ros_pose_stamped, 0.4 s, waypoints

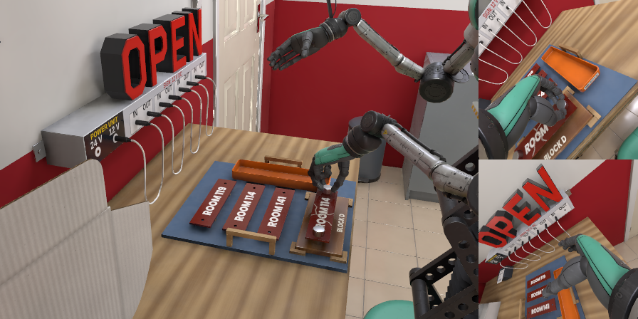R 557 -176 318, 28 87 -39, 86 -42 -31, 96, tips 15 -12 123, 21 106 124, 4 106 125, -13 107 122, -28 104 102. L 393 76 67, 0 -1 -100, -95 32 0, 17, tips 15 -30 124, 25 -63 126, 5 -61 124, -10 -43 56, -22 -42 51. Base. Camera 360 1083 633, 23 -86 -45, -96 -26 2
right_pose: {position: {x: 0.5568, y: -0.1761, z: 0.3179}, orientation: {x: -0.749, y: -0.369, z: -0.384, w: 0.394}}
right_gripper: {position: 0.0960}
right_thumb: {thumb_x: 0.0149, thumb_y: -0.0120, thumb_z: 0.1231}
right_index: {index_x: 0.0211, index_y: 0.1056, index_z: 0.1242}
right_middle: {middle_x: 0.0039, middle_y: 0.1063, middle_z: 0.1253}
right_ring: {ring_x: -0.0125, ring_y: 0.1067, ring_z: 0.1216}
right_little: {little_x: -0.0281, little_y: 0.1044, little_z: 0.1022}
left_pose: {position: {x: 0.3933, y: 0.0764, z: 0.0672}, orientation: {x: 0.584, y: -0.812, z: 0.002, w: 0.002}}
left_gripper: {position: 0.0171}
left_thumb: {thumb_x: 0.0150, thumb_y: -0.0298, thumb_z: 0.1239}
left_index: {index_x: 0.0245, index_y: -0.0626, index_z: 0.1256}
left_middle: {middle_x: 0.0055, middle_y: -0.0612, middle_z: 0.1245}
left_ring: {ring_x: -0.0097, ring_y: -0.0431, ring_z: 0.0558}
left_little: {little_x: -0.0218, little_y: -0.0421, little_z: 0.0507}
base: {forward: 0.0000, left: 0.0000, turn_left: 0.000}

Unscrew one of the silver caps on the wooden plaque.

right_pose: {position: {x: 0.5568, y: -0.1766, z: 0.3178}, orientation: {x: -0.749, y: -0.369, z: -0.384, w: 0.393}}
left_pose: {position: {x: 0.3930, y: 0.0747, z: 0.0686}, orientation: {x: 0.877, y: -0.481, z: 0.004, w: -0.002}}
left_gripper: {position: 0.0026}
left_thumb: {thumb_x: 0.0174, thumb_y: -0.0429, thumb_z: 0.1200}
left_index: {index_x: 0.0231, index_y: -0.0553, index_z: 0.1235}
left_middle: {middle_x: 0.0063, middle_y: -0.0570, middle_z: 0.1234}
left_ring: {ring_x: -0.0098, ring_y: -0.0428, ring_z: 0.0558}
left_little: {little_x: -0.0210, little_y: -0.0408, little_z: 0.0517}
base: {forward: 0.0001, left: 0.0000, turn_left: 0.000}
